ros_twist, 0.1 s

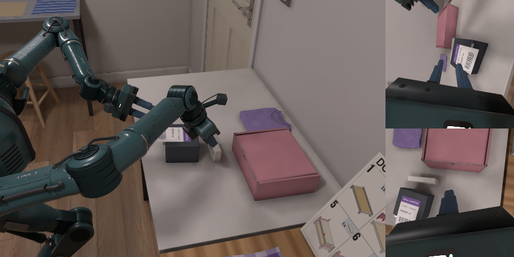R 652 -31 162, 47 14 -87, 31 -95 1, 0. L 504 149 152, 88 -28 -39, -37 12 -92, 31. Base. Camera 399 -795 830, 19 77 -61, 97 -22 3

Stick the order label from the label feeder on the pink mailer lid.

right_twist: {linear: {x: 0.000, y: 0.000, z: 0.000}, angular: {x: 0.00, y: 0.00, z: 0.00}}
right_gripper: {position: 0.000}
left_twist: {linear: {x: 0.000, y: 0.000, z: 0.000}, angular: {x: 0.00, y: 0.00, z: 0.00}}
left_gripper: {position: 0.031}
cmd_vel: {linear: {x: -0.145, y: 0.000}, angular: {z: 0.00}}
